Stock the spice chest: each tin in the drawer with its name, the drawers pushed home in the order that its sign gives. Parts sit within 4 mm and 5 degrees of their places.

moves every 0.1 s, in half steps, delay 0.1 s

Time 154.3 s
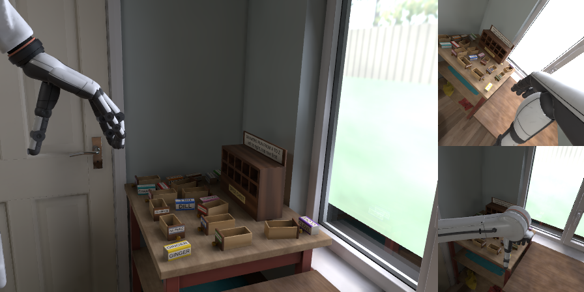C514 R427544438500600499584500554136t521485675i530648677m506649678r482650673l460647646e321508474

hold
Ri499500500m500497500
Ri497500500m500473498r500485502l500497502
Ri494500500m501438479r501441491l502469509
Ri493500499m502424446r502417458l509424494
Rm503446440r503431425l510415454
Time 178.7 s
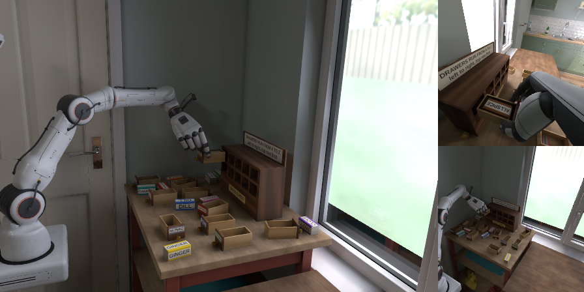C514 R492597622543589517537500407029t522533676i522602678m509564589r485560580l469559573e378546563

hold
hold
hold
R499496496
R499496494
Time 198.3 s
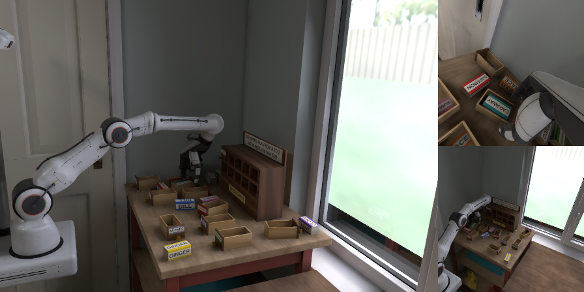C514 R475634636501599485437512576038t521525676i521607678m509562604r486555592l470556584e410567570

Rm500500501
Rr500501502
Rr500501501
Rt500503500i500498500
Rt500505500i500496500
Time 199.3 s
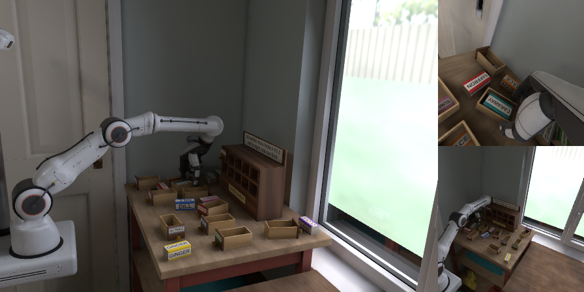C514 R475636636502599486437512576031t521531677i522603678m509562605r486557594l470556584e410567570

Rt502524494i502476494m500499495r500500496l501500496
R498494498t502526494i503474494m500500495r500500496
R500478498497500504500t503527494i504473494m500500495r500500496l501501496
R500460498495502505500t502526494m500500496r500500496
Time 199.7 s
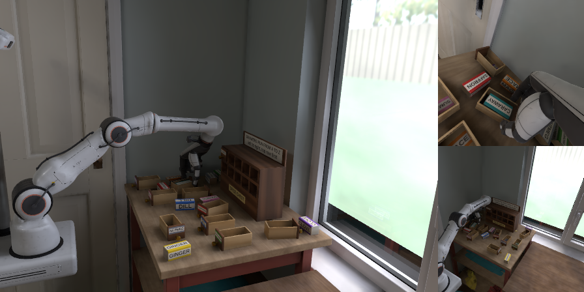C514 R475635635501599485437512576028t521532676i521602678m509562600r486557590l470556581e410567570

R499458496497510504500m500500496r500501496l501501497
R497464491500518502500i503473493m500500496r500501496l500501497
R498470486500528500500m500500496r500501496l500501497
R498478484500534500500m500500496r499501496l500501497
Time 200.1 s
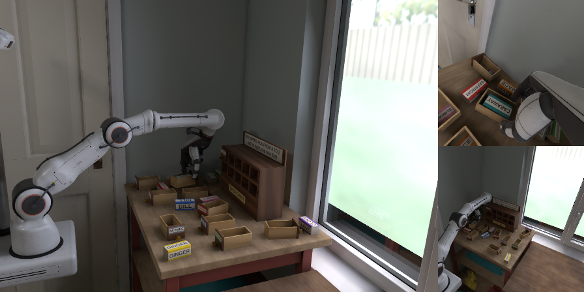C514 R475627634497599484444512582028t521533676i522602678m509562594r486558584l470558576e411567570

R499482482500538500500
R499484482500538500500m500501497r499502498l500501498
R499484482500538500500
R499484482502536498500
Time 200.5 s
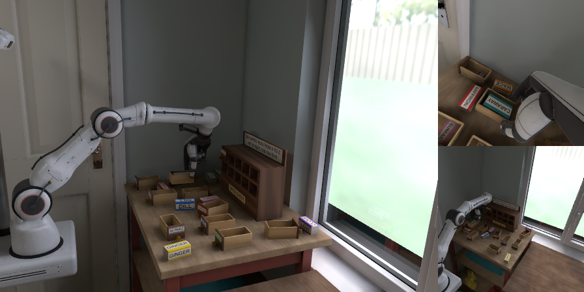C514 R475624631492598484470513594028t521533676i522602678m509563590r486559581l469559573e404557564

R499486482502536498500t503526494m500501499r500502498
R497486481500538498500
R497486481500538498500
R497484481500538498500
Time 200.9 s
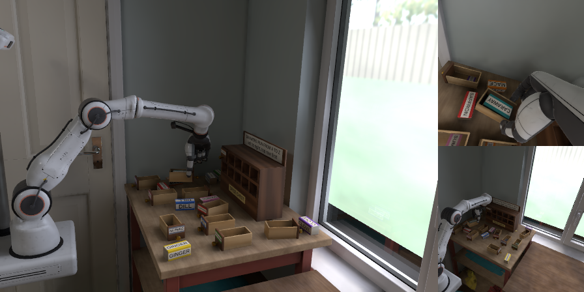C514 R475622628488599488498512599029t521532676i522602678m509564589r486561580l469559573e396548558

R499486482500536498500
R499486482500536500500
R499486482500536500500
R497486481500536498500
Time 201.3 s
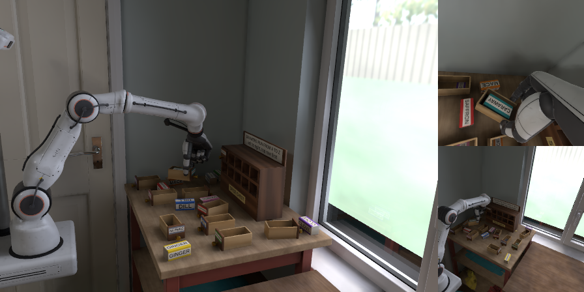C514 R475619624485599492530512595029t521532676i522602678m509564589r486561579l469559572e386540551

R497486481500536498500
R497486481500538498500
R499486482498538498500
R497486481498536500500
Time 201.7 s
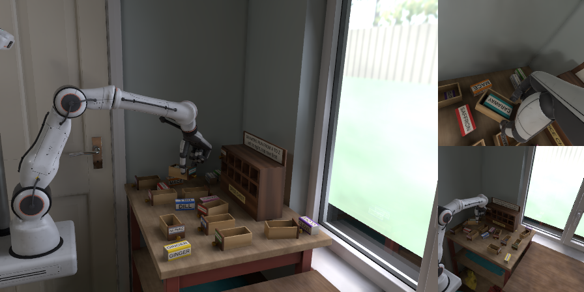C514 R474617621484599497553511584029t521532676i522602678m509564589r486561579l469559572e380537548

R499486482500536500500
R499486482500536498500
R500486484498536498500
R500486486498536500500
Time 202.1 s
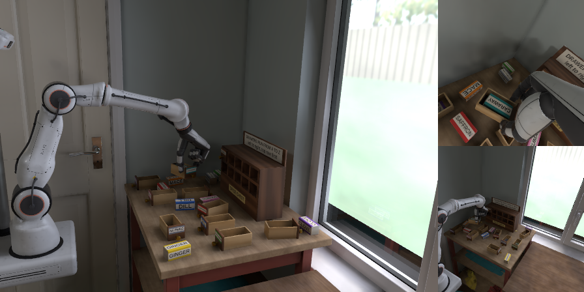C514 R474614617484599502577511563029t521532676i522602678m509564589r486561579l469559572e371533545

R502486486500536500500
R506486485500538500500
R508486485498538500500
R508486487498536500500
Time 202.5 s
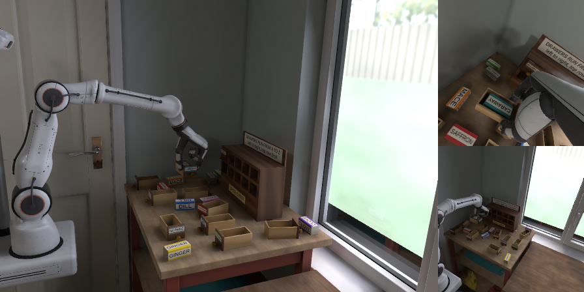C514 R476611614485599507591511539029t521532676i522602678m509564589r486561579l469559572e367532543

R508486487498536500500
R510486487498536498500
R512486490500538498500
R514486490500538500500
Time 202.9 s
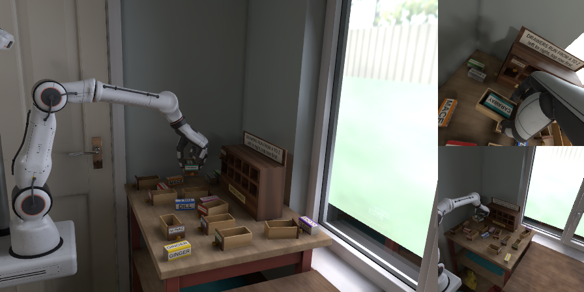C514 R478609612488599510598511515029t521532676i522602678m509564589r486561579l469559572e365532543

R514486490498536500500
R514488490498536500500
R514486490498538500500
R514488488500538502500
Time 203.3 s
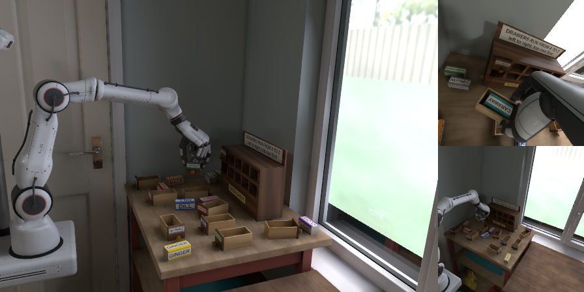C514 R482606611491599514599511487029t521533676i522602678m509564589r486561579l469559572e366532545

R514488490500536502500
R512488490498538500500
R512488490498536500500
R512486490500536500500
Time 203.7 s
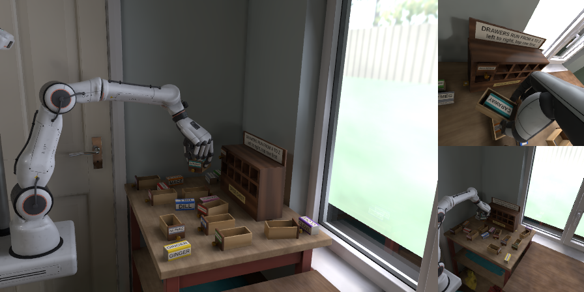C514 R485604609495599516591511459029t521533676i522602678m509564589r486561579l469559572e370534548

R514486490500538500500
R514488490498538502500
R511490492498536502500
R511488492500536500500
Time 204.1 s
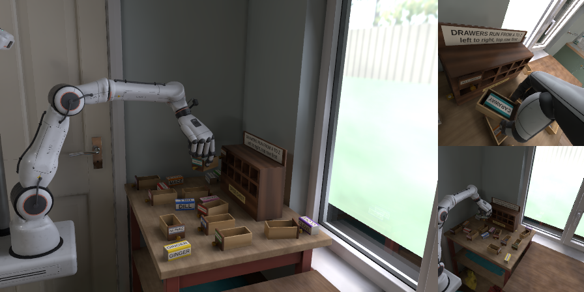C514 R489601607500599517575511435029t522533676i522602678m509564589r486561579l469559572e375536553

R514486490500536500500
R518488491500536502500
R519490493500536502500
R523490495500536502500
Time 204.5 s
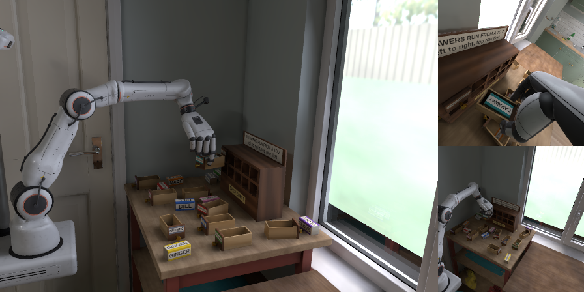C514 R493599605505599516551511415029t522533676i522602678m509564589r486561579l469559572e385542560

R526492500500526502500
R528496504500516500500
R518496503
R504496499500502500500
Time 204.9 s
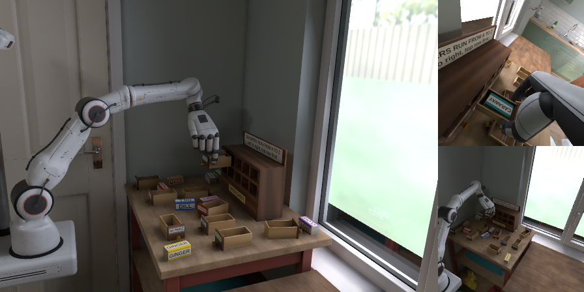C514 R498598606507599515538511408029t522533676i522602678m509564589r486561579l469559572e392548565

hold
R498498498
hold
R502498502500500498500
R505498505498502498500
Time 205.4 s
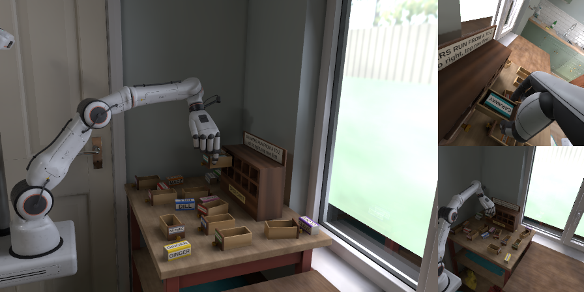C514 R499598605507599515538511408029t522533676i522602678m509564589r486561579l469559572e393549566

R507498505
R508500501
R508498501
R508496501
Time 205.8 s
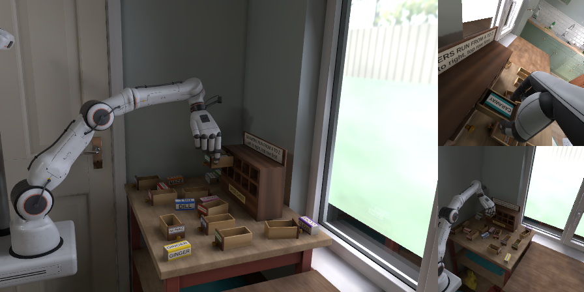C514 R500598607508599514537510408029t522533676i522602678m509564589r486561579l469559572e395551567

R508498501
R510498501
R510496501
R510498501
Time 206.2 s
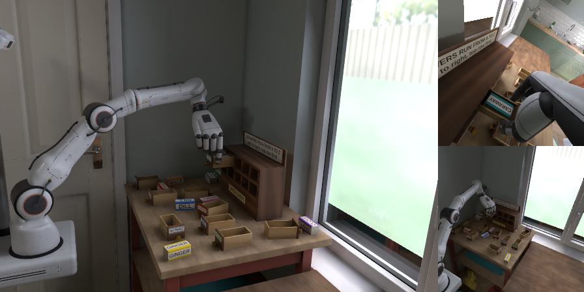C514 R502598607508599514537510408029t521533676i522602678m509564589r486561579l469559572e397554569

R510498503
R512498504
R510498503
R510498501
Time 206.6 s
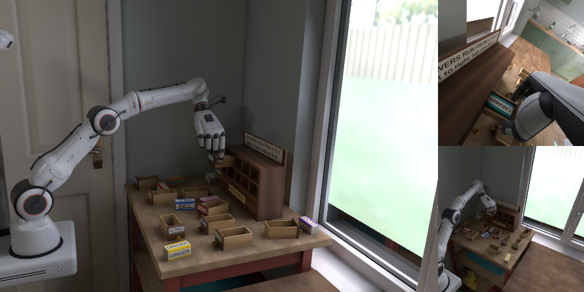C514 R504598608508599514537510408029t521533676i522602678m509564589r486561579l469559572e400557570

R510498501
R510500503
R510498503
R510498503
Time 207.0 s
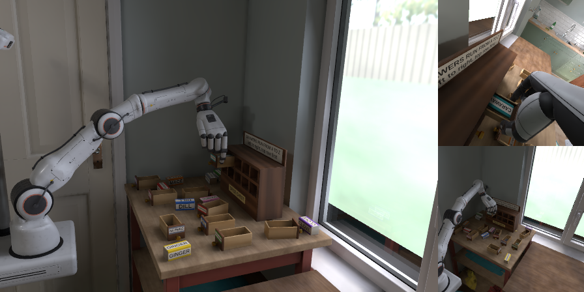C514 R507598609508599514537510408029t521533676i522602678m509564589r486561579l469559572e403560572

R510498503
R510498503
R512498504
R510498501
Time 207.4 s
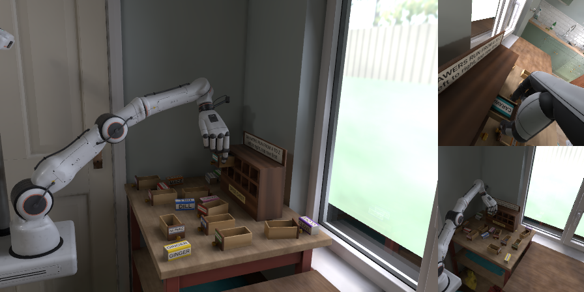C514 R509598610508599514537510408029t521533676i522602678m509564589r486561579l469559572e406565574

R506498501
hold
hold
hold
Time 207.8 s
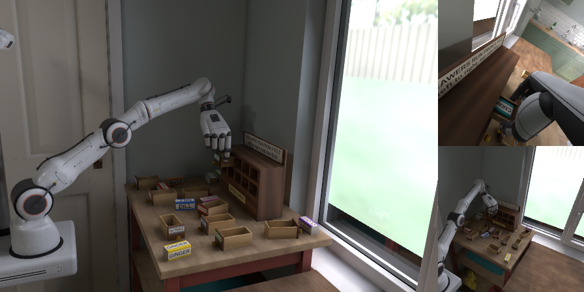C514 R510598610508599514537510408029t521533676i522602678m509564589r486561579l469559572e408569575

R498500498t502513497i501486497
Rt501500500i500499500
Rt500499500i500501500
Rt500499500i501502500
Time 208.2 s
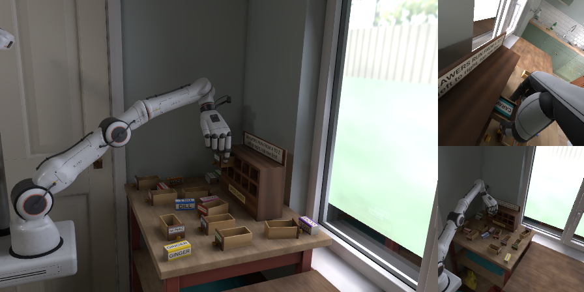C514 R510598610508599514537510408031t521531676i521603678m509564589r486561579l469559572e408568575

Rt500499500i500502500
R496496497t500498500i500502500
R487496492500496498500t500491500i500507500m500499506r500498505l500499502
R475498488503492496500t501493500i500505500m500499508l501497508
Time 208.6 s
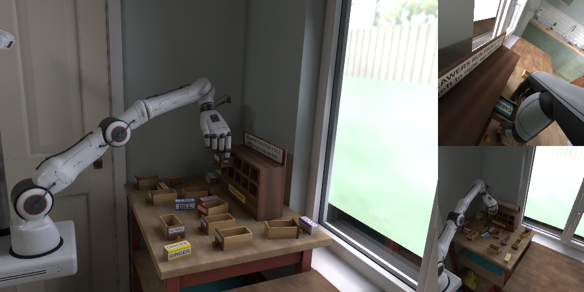C514 R510598610508599514537510408035t521529676i521606678m509564589r486561580l469559573e408568575

R468498485503490496500m500501510r500496506l500499506
R464502484503488496500m500500509r500498507l500499503
R458502486503484494500m500499507r500499506l500500502
R452502485503480492500m500498505r500501505l501500502
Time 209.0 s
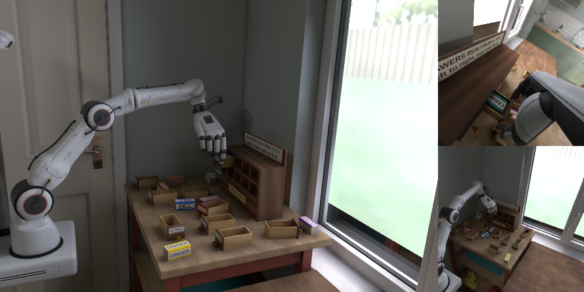C514 R503599608509598517546510412043t522523676i522610678m509563601r486557588l469557579e396551567

R453504487505474491500m500499503r500500503l501500502
R456508493507470491500r500500503l501500502
R460508498508466489500l500500502
R462508498508466489500l500500502
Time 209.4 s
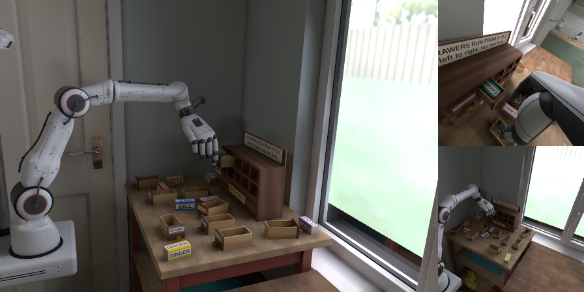C514 R493601607512596524567510426042t522523676i521610678m509562605r486557593l470557582e375536552

R465506501509466491500l500499502
R473504506509468491500
R483502508509474493500l501499501
R495500507507482497500
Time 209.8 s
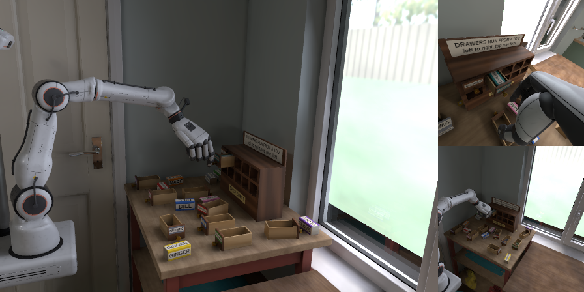C514 R487602609512594532582509443042t522523676i521610678m509562605r486557594l469556584e365532545

R507498507502490498500
R517498507
R525498508
R533498511
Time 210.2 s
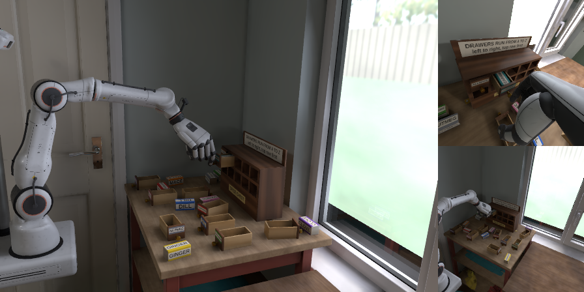C514 R489602611510593535585510449041t522523676i521609678m509562605r486557594l470555584e365532544

R542494516i500503500
R550496520
R544498517i501504500
R531498511i501505500
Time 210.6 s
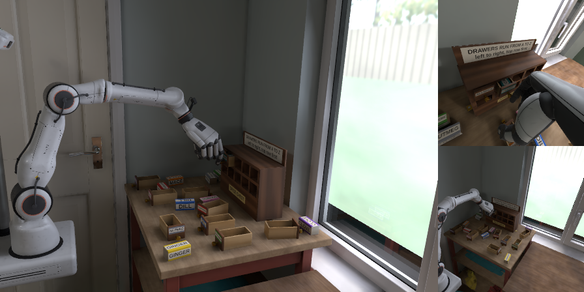C514 R498602614510593535585510448041t522522676i520608678m509562605r486557594l470555584e372535549

R521498507
R518498505
R514498502i501504501
hold
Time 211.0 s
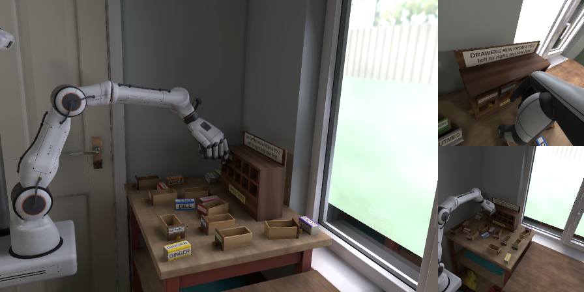C514 R502602616510593535585510448042t522522676i521609677m509562605r486557594l470555584e377537552

Ri502505501
R504498501
Rt500502500i502502500
R492488497500496500500t500508500i501496500
R475474490500494498500t500511500i501495500
R474446488502490498500t500505500i500491500
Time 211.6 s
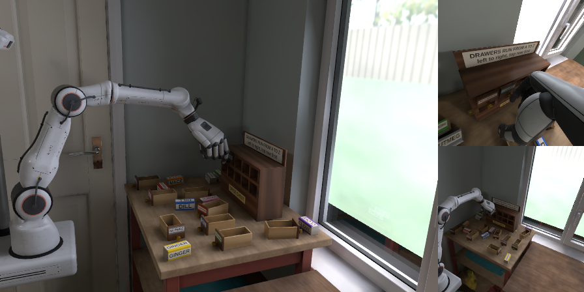C514 R502601616510593535585510448039t522525676i522609678m509562605r486557594l470555584e377537552

R485416492502488498500t499503500i499496500
R495396493500486498500t499503500i499496500
R498392498500484498500t500504499i500497499r500500499
R495394503502482498500t500499500i500499500r499500500
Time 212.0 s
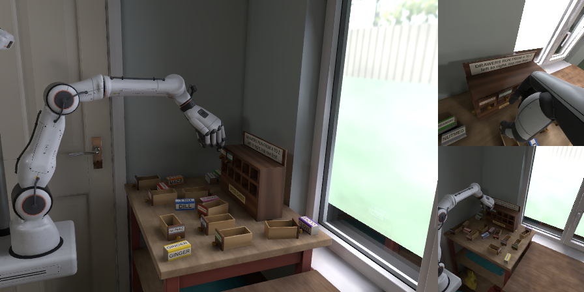C514 R499585615509593536589508455028t521532676i521602678m509561605r486557594l470555584e373534548

R490402511502480498500t501502500i501497500r500500499
R475432529503478496500t501512498i501488498m500500497r500501497l500501498
R462468549503476496500t500499500i499500500m500500499r500500499l500500499
R455512560505476497500t500497501i499503501m500500501r500500501l500500501
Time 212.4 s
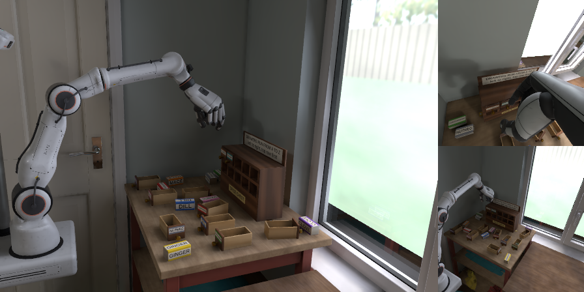C514 R496565618505592538595507469020t522537676i522596677m509561604r486557593l470556584e374535549

R454544564505480497500
R462562567505482497500i500501500
R471568572505482497500
R487566573504482499500
